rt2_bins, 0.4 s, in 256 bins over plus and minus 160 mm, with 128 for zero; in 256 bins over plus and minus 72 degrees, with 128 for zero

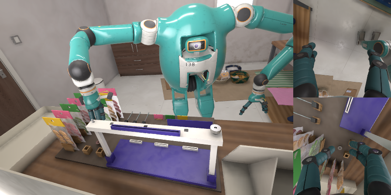R 427 -484 919, 0 0 -100, 99 11 0, 36, tips 0 -27 145, 12 26 147, -12 26 147. L 117 364 589, 0 0 -100, -1 -100 0, 126, tips 0 75 145, 12 -74 147, -12 -74 147. Base. Camera 909 -218 1298, -85 -10 -52, -1 98 -18

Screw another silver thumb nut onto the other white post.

0 120 82 84 128 127 140 182 128 128 128 128 128 128 128 128 128 128 128 128 128 128 128 0 128 128 128 128 128 128 128 128 128 128 128 128
